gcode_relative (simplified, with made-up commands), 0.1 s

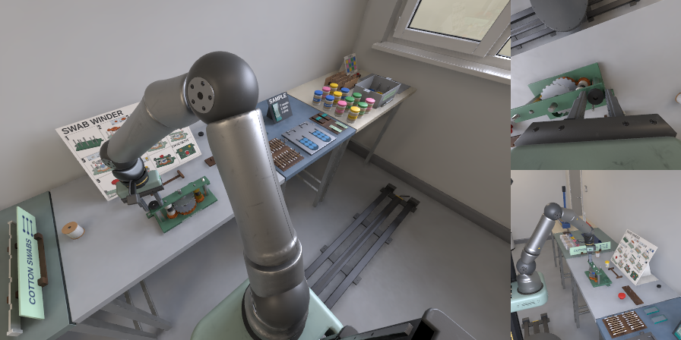R 490 121 114, 1 0 -100, 22 98 0, 35. Base. Camera -6 99 675, 53 -43 -73, -64 -77 0

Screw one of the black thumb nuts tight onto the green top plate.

G91 G1 X0.0 Y0.0 Z0.0 A0.0 B0.0 C0.0 S22.7
